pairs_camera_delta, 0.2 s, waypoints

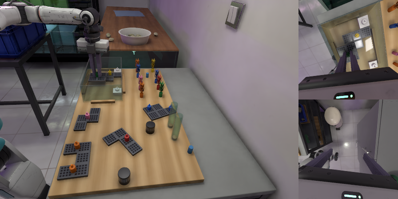R -113 321 -20, -6 80 59, -8 59 -81, 128. L -257 -126 852, -6 80 59, 100 8 1, 15. Base. Camera 486, 6 -80 -59

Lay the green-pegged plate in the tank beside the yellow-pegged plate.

R: position x=+0 y=+0 z=+0 | L: position x=-2 y=+4 z=+3 grip=-15 | base forward=+0 left=+0 turn_left=+0.0
